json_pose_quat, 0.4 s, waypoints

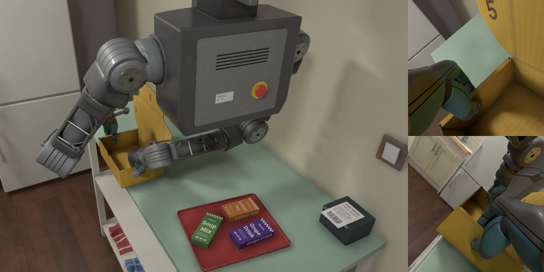R 252 163 58, 28 -8 -96, 94 20 26, 11, tips 13 39 121, 18 66 125, 3 64 125, -12 61 122. L 500 169 51, -14 -6 -99, -96 25 12, 2, tips 15 -39 123, 16 -59 123, 2 -55 124, -12 -54 121. Base. Camera -738 481 865, 73 -43 -53, -48 -87 5
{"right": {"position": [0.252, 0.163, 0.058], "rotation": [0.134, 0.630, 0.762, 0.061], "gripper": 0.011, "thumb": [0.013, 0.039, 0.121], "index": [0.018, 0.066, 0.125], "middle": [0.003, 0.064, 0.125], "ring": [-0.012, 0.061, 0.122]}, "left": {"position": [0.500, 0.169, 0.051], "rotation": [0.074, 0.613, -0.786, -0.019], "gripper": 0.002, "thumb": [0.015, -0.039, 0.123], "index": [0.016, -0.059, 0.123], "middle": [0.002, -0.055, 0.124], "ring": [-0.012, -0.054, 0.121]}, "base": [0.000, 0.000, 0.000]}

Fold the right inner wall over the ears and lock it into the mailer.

{"right": {"position": [0.255, 0.161, 0.055], "rotation": [0.109, 0.609, 0.783, 0.060], "gripper": 0.000, "thumb": [0.012, 0.039, 0.121], "index": [0.018, 0.065, 0.125], "middle": [0.003, 0.063, 0.125], "ring": [-0.012, 0.060, 0.122]}, "left": {"position": [0.495, 0.171, 0.040], "rotation": [0.078, 0.614, -0.785, -0.025], "gripper": 0.000, "thumb": [0.021, -0.078, 0.099], "index": [0.020, -0.039, 0.114], "middle": [0.004, -0.043, 0.118]}}
